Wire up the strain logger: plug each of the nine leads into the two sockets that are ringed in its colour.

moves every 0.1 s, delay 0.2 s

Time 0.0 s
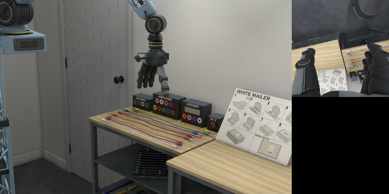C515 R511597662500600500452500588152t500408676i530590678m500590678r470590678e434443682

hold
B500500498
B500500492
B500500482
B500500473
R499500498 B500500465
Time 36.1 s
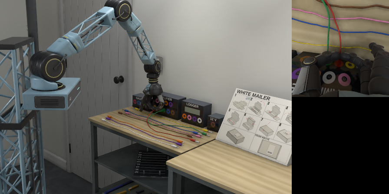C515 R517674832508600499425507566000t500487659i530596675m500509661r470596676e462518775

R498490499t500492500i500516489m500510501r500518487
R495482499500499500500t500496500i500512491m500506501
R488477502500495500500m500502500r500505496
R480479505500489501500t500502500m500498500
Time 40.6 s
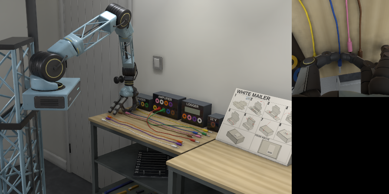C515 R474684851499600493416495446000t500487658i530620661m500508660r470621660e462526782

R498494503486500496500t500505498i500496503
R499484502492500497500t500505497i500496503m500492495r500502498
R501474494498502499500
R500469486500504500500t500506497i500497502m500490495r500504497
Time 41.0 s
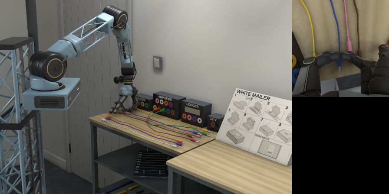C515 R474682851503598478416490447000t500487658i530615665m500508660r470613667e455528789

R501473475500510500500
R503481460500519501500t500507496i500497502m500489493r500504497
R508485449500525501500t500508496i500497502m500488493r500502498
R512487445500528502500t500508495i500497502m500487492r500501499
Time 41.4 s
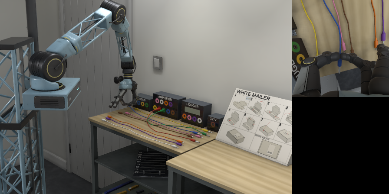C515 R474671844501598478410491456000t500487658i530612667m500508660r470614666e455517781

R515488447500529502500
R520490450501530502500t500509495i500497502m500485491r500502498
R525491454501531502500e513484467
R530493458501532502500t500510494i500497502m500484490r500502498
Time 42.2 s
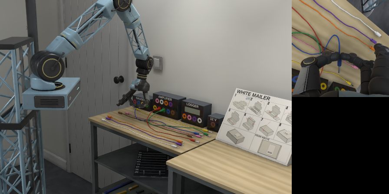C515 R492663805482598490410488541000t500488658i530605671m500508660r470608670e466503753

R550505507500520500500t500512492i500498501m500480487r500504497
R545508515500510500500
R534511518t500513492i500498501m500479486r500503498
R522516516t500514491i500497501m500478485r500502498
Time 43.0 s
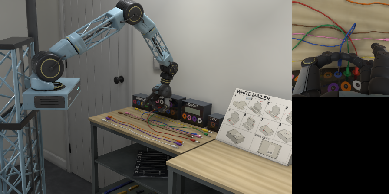C515 R521671810478598498431486571000t500488658i530599674m500508661r470605672e479522755

hold
hold
hold
R500500500500500499500
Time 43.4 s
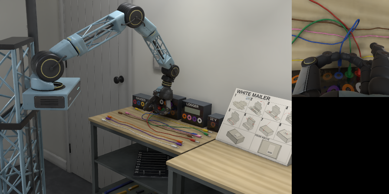C515 R523674811478598498430486570000t500488658i530597676m500508661r470605672e480524756

R502501502
R505502503
R506501504
R505500505
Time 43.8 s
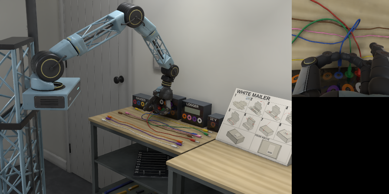C515 R523674812479598498430487570000t500488658i530596676m500508661r470605672e480524757

R505500506
R505501505
hold
R501499501
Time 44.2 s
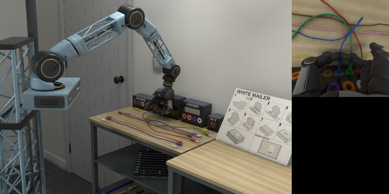C515 R526674814479598498430487570000t500488658i530596676m500508661r470605672e481527758

hold
hold
R500500500501500500500
R502499501502499498500t500513492i500499500m500479486
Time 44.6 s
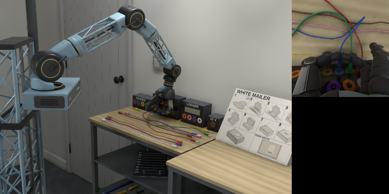C515 R526674815479598498430487570000t500488658i530596676m500508661r470605672e481527758

R504499503503498495500t500511493m500481488
R504499505504497494500t500510494i500499500m500483490
R504499505504497494500t500509494i500499500m500485490
R505500504505497493500t500509494m500486491
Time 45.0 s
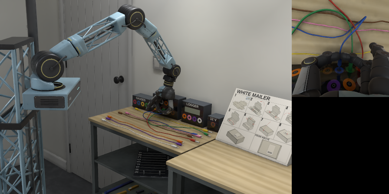C515 R527674816483599500429488569000t500488659i530595676m500508661r470605672e480525757

R506499505505498493500t500509495m500486492
R506498506505498494500t500508495m500487492
R507499507504498494500
R508499508
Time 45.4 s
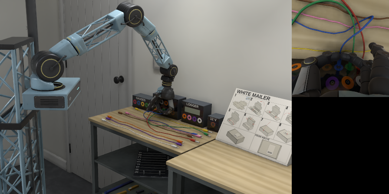C515 R529674817492599506425490565000t500488659i530594676m500508661r470605672e479522756

R510497510m500488493
R511498510
R513497512
R514496513t500508495
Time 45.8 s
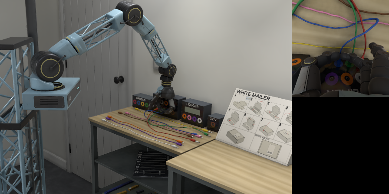C515 R530674819495600508424491564000t500488659i530594676m500509661r470605672e479522756

hold
R510497509
R506498505
R502499501501500499500
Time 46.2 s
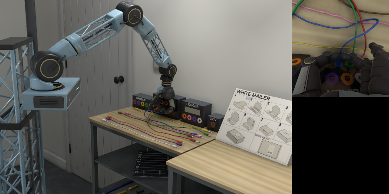C515 R530674819495600508424491564000t500488659i530594676m500509661r470605672e479522756

R499500498
hold
hold
Rt500507495i500501500m500488493r500504497
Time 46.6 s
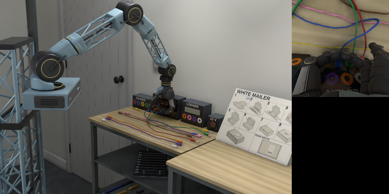C515 R530674819497600509424492564000t500488659i530594676m500509661r470605672e478521756

R500500499t500504496i500508496m500493495r500505496
Rt500497498i500517491m500503498r500514490
R500498499t500492499i500522487m500509499r500513490
R499489498t500492499i500520487m500510500r500519485
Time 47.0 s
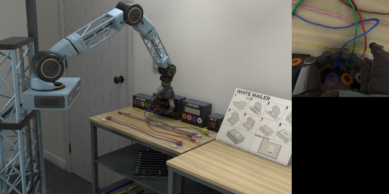C515 R530674819496600509424492564000t500487659i530598675m500509661r470605672e478521756

R497480498i500515488r500511491
R488477505500499500500r500507494
R477479516499498500500t500499500m500500499r500502498
R466484530498497500500t500497500m500503500
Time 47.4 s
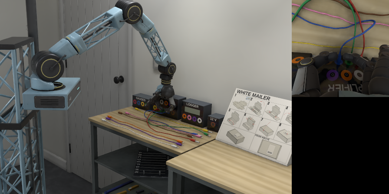C515 R529669818497600509424492564015t500480658i530621660m500518660r470624658e476516754

R459490540498496500500t500494500m500506500r500502498
R457494544498496500500t500490500i500501500m500510500e474497533
R456496544498496500500t500489500m500511500
R456498544498496500500t500489501m500510500
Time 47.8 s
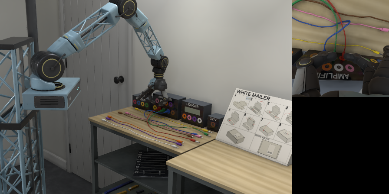C515 R515663831496600507421493560022t500476658i530624657m500522660r470622659e466512764

R457500544498496500500t500493500
R460503542498496500500t500496501
R464503538498496500500t500498500
R475502529
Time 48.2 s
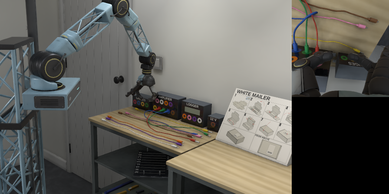C515 R497663850496600503417495556044t500466658i530625657m500533660r470622659e456514778

R486501519500499500500
R494501510
R498500505
hold
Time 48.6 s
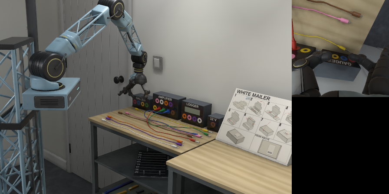C515 R487664861496600502416496553046t500464658i530625657m500533660r470622659e452517784

hold
R500500499
hold
hold
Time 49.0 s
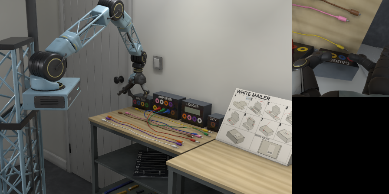C515 R487664862496600502416496553046t500464658i530625657m500533660r470622659e452517784

hold
R501508500
R501517500500499499500
R501528499
R501532499e502520512
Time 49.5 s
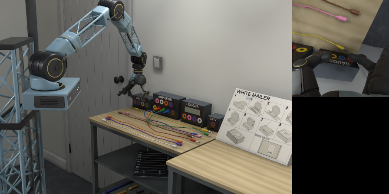C515 R487667862497600502415496553046t500464658i530625657m500533660r470622659e453519785

R501532499e502520512
R500527500e504518509
R500520500
R500513499500499500500m500498500
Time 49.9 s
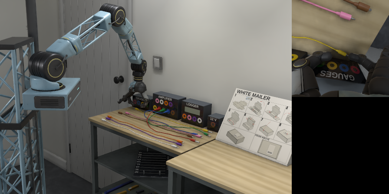C515 R488680862497600502415496553046t500464658i530625657m500533660r470622659e454527790

R498506498500498500500t500503500m500495500
R497502498501496501500m500495500
R497499498501495502500t500503500m500495500
R498500497501495502500t500505500m500495500
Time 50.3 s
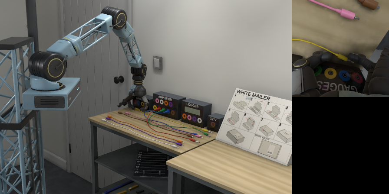C515 R487684862496600502413496550041t500466658i530625657m500530660r470622659e456530790

R497500497501495502500t500505500m500495500
R496500497501495502500t500505500m500495500
R497500497501495502500t500504500m500495500
R497500497501495502500t500503500m500495500
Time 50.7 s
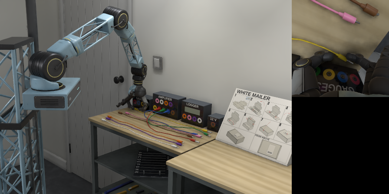C515 R486684861493600503410493543030t500470658i530625657m500524660r470622659e459530788

R497500497501495502500t500503500m500495500
R497500497501495502500t500504500m500495500
R497501498501496502500t500504500m500495500
R497501498501496502500t500504500m500495500
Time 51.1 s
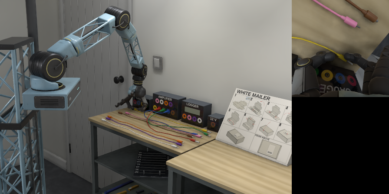C515 R485684860491600504407490536021t500474658i530625657m500518660r470622659e461530785

R498501498499497502500t500504500m500495500
R499501499498499502500t500504500m500495500r500502498
R499501501498500502500t500504501m500495500
R500500501498500502500t500504501m500500499
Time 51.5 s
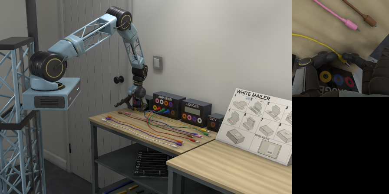C515 R484684859488599502406488532012t500478657i530625657m500513660r470622659e463531784

Rt500504500
R500501500498500501500t500505500m500502500
R499501500t500505500
Rt500505500
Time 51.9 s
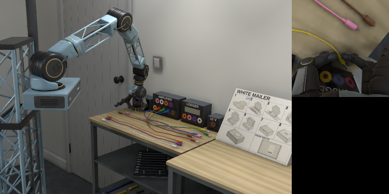C515 R484684859486599500406487532008t500482658i530625657m500513660r470621660e463532785

Rt500502498i500499501m500494497r500502498
Rt500502498i500497502r500501499
Ri500497503r500500499
R500499500498501503500i500497502r500500499
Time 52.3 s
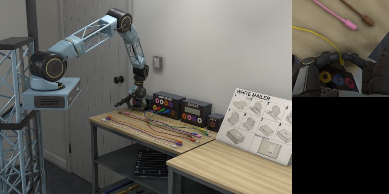C515 R484684859486599499406487532002t500486657i530623658m500511659r470620661e463533785

R501499500496501506500i500494504m500497499r500500499
R501493500496500505500i500494504r500501499
R501482500498500503500t500502499i500493505m500496498r500501499
R497473495t500503499m500495498
